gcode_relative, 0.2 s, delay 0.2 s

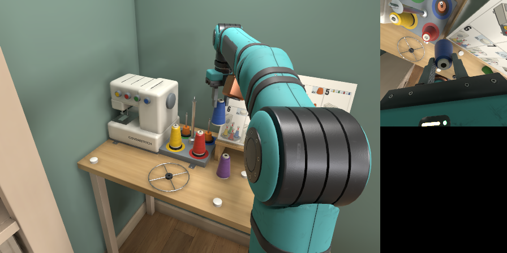R 360 -636 268, 0 1 -100, -73 -69 0, 36. Base. Camera 164 133 632, 32 -80 -51, -92 -39 4

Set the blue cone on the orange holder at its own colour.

G91 G1 X20.6 Y-31.8 Z-22.4 A-0.2 B0.5 C0.6 S27.8
